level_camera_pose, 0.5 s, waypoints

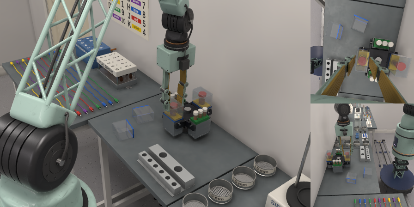R 76 756 1184, -1 100 1, 82 0 57, 54. Camera 913, 0 54 84, 100 -1 0
R519689546499600501582500557054

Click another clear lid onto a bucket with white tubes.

R510674546504598518573485567088
